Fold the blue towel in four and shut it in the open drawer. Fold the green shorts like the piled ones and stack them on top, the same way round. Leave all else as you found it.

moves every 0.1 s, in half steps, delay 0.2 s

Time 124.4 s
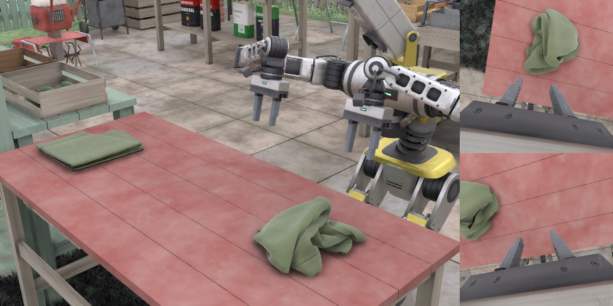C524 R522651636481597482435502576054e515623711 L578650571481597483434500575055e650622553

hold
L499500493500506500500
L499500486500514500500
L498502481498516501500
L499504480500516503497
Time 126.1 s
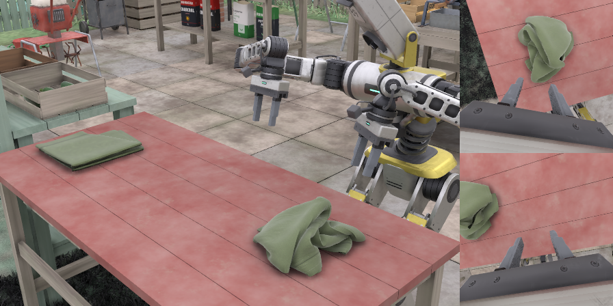C524 R522651636481596482435502576054e515623711 L576654557471595495480499598051e658630551

L498514478500526503500
L498514478500526503500
L496514480498524501500
L495516481500524500500
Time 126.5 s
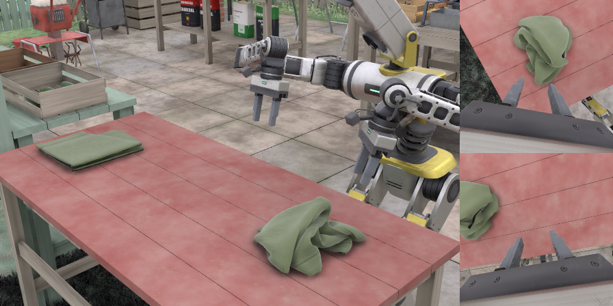C524 R522651636481596482435502576054e515623711 L575657552469595500500499600049e659632551

L495518481501526502500
L498522481501526502500
L498524481500524500500e500506500
L496524483498524501500e497504500
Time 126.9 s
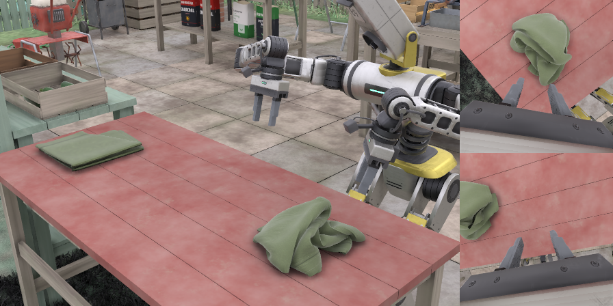C524 R522651636481596482435502576054e515623711 L574661547469595507519499598049e659635551

L496526483498524501500
L497526484500524500500
L497526484501522502500
L497528484501522502497
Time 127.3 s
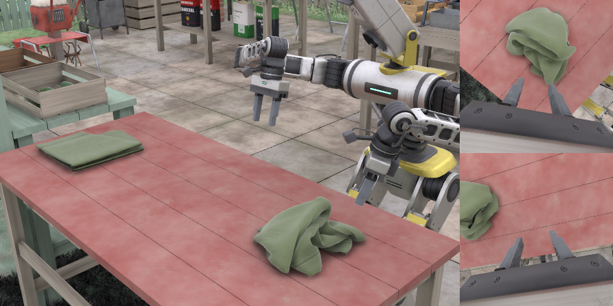C524 R522651636481597482435502576054e515623712 L574667543470595512537500593049e657636551

L497526484500522500500
L497526487500522500500
L497528487500520500500
L497528487500518500500
